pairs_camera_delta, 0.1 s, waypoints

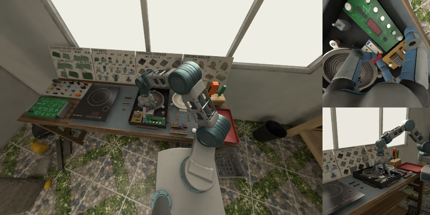R -105 13 819, -1 62 79, -99 -10 7, 6, tips 0 -12 156, 99 0 155, 0 13 157, -99 0 155. Base. Head 3 55. Camera 763, 0 -57 -82

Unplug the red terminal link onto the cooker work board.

position x=+0 y=-11 z=-16 grip=-6 thumb thumb_x=+0 thumb_y=+26 thumb_z=-18 index index_x=-1 index_y=+0 index_z=+0 middle middle_x=+0 middle_y=-41 middle_z=-35 ring ring_x=+1 ring_y=+0 ring_z=+0 | base forward=+0 left=+0 turn_left=+0.0 | head pan=-0.4 tilt=-1.0
